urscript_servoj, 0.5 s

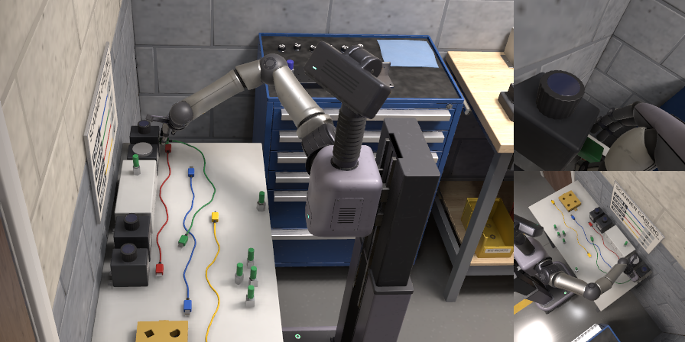R joints 137 57 19 93 70 65 -44, 526 -444 57, 33 0 -94, -6 -100 -2, 34, tips 12 16 104, 20 63 106, 5 63 105, -8 34 55. Torso joints 725. Base. Camera 393 1214 1311, -8 -76 -64, -100 6 5
servoj([2.3968, 0.9905, 0.3289, 1.6303, 1.2285, 1.1396, -0.7718])
rq_move(147)
set_thumb([0.012, 0.016, 0.104])
set_index([0.020, 0.063, 0.106])
set_middle([0.005, 0.063, 0.105])
set_ring([-0.008, 0.034, 0.055])
set_torso([0.725])
set_base([0.000, 0.000, 0.0000])

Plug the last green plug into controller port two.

servoj([2.6240, 1.0726, 0.2830, 1.9026, 1.1602, 1.2183, -0.8257])
rq_move(148)
set_thumb([0.011, 0.015, 0.104])
set_index([0.020, 0.063, 0.105])
set_ring([-0.008, 0.033, 0.056])
